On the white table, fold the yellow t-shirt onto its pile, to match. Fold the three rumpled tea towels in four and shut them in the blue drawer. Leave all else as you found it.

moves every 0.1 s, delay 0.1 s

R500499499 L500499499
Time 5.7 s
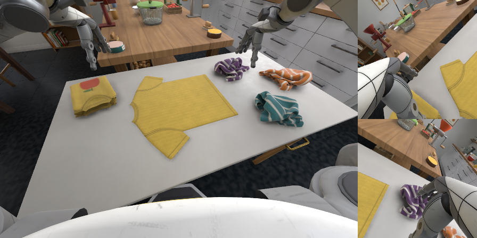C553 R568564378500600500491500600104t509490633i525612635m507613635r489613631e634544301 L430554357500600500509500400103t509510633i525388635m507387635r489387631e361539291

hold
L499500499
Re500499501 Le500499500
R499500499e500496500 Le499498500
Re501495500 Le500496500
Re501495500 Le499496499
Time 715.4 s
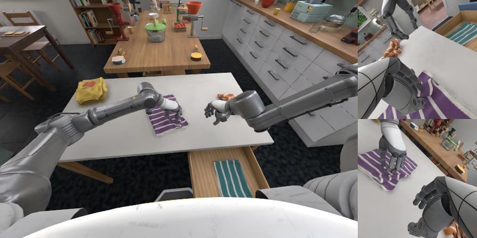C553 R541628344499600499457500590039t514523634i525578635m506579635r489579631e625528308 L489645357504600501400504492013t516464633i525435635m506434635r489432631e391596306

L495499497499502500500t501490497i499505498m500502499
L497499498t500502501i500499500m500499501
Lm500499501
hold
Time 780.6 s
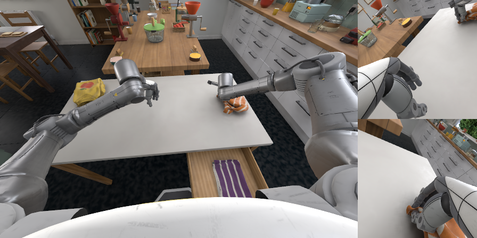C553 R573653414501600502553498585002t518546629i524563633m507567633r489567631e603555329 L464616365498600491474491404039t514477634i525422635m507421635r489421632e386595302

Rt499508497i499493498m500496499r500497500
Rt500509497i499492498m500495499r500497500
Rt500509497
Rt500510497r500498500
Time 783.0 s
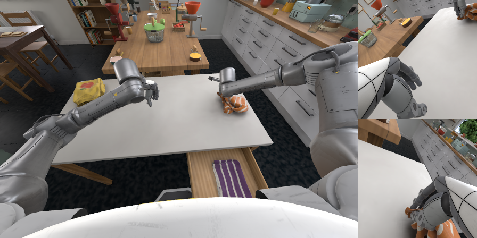C553 R572642414502600504551496586000t518546632i526561635m507563636r489557632e605548327 L464616365498600491474491404039t514477634i525422635m507421635r489421632e386595302

R498479498501498500500t501516493
R498480498501498500500t501516493
R498482498t501516493
R498486498501499499500t501516493
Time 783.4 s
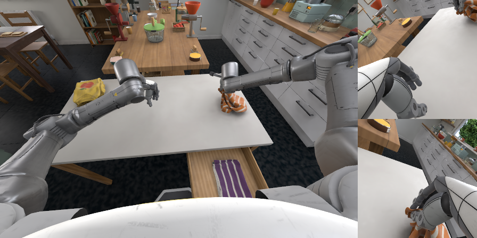C553 R571634413503600506548494587000t518546632i526561635m507563636r489557632e608543326 L464616365498600491474491404039t514477634i525422635m507421635r489421632e386595302

R499491498t501516493
R499495498t501516493
Rt501516493
Rt501516493
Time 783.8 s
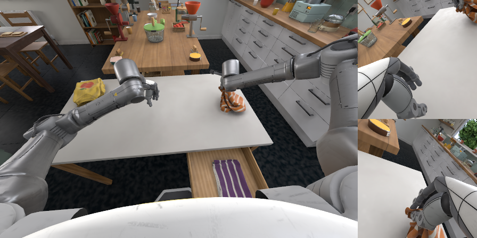C553 R571631413503600506547493588000t518546632i526561635m507563636r489557632e609541325 L464616365498600491474491404039t514477634i525422635m507421635r489421632e386595302

Rt501516493
R499496499t501516493 L499499498t500502500i500498500m500497500r500498500
R498490498500498501500t501516493 L497498498501501499500t499506500i500494500m500494500r500494500
R497483497501497501500t501516493e503491497 L495497497503501499500t499509500i500491500m500491500r500491500
R496476496502496501500t501516493e503485496 L493496495504502499500t499508500i500492500m500493500r500492500
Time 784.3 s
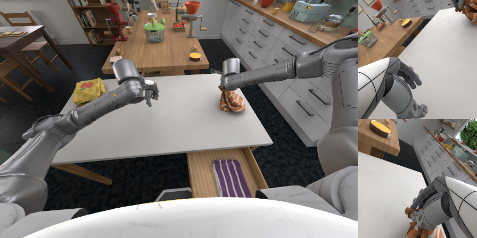C553 R570628413502600507546493589000t518546632i526561635m507563636r489557632e610539323 L463615364498600493473493404050t513482634i525416635m507416635r489415632e385596301

R494471495502495501500t501516493 L493495494504503498500
R493469495503495502500t501516493 L492495495505503498500
R492470495503495502500t501516493 L492496495505502498500m500499500
R492471495502495502500t501516493 L492496495505502499500
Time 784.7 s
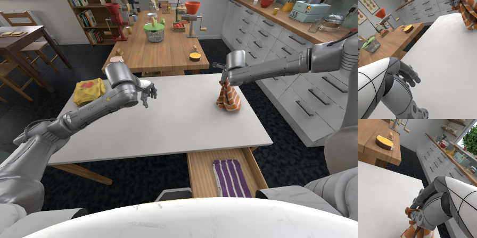C553 R568615411499599511539490591000t518546632i526561635m507563636r489557632e614532320 L460614363501600500469500405059t512487634i525411635m507412635r489411632e380597297

R492471495502495502500t501516493 L492496495505502498500
R491470495502495501500t501516493 L492496495504503498500
R491471494502495501500t501516493e502485494 L492496495504503498500
R490472494502495502500t501516493 L493496495505502498500
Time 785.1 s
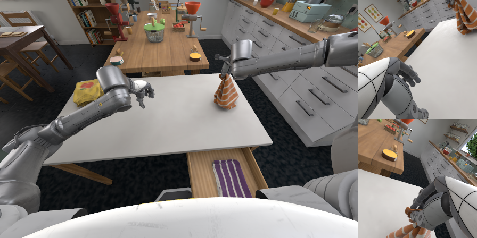C553 R564603410496599514532488594000t518546632i526561635m507563636r489557632e616527316 L457612362503600507465508406059t512487634i525411635m507411635r489411632e376597291

R490473493502495502500t501516493 L493496495505502499500
R491472493502495502500t501516493 L493496495505503499500
R490473494502495502500t501516493 L493496496504503498500
R489473494502495502500t501516493 L493496496504502498500
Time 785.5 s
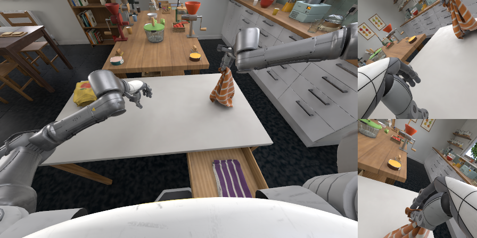C553 R560592408492598517526485595000t518546632i526561635m507563636r489557632e619522313 L454611360506599514462515409059t512487634i525411635m507411635r489411632e372598286

R488474494502495501500t501516493e500489496 L494497496505502498500
R488474493502495501500t501516493e500488495 L494497496505502498500
R489475493502495502500t501516493e500490495 L494497497504502498500
R489475493501495503500t501516493e500491495 L494497497504502498500
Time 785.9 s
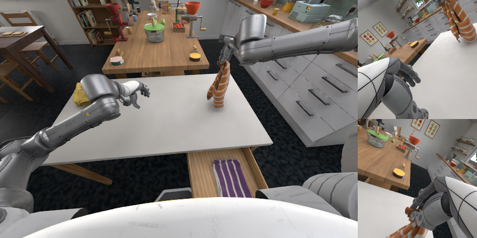C553 R555581405489597520519483597000t518546632i526561635m507563636r489557632e620517310 L452609360509598520460522411059t512487634i525411635m507411635r489411632e369599281

R488475493501495503500t501516493e500491496 L495497497504502498500
R487476493501495502500t501516493 L494497496503502498500
R486476493501495502500t501516493 L494497496503502498500
R486476492501495502500t501516493 L494497497503502498500
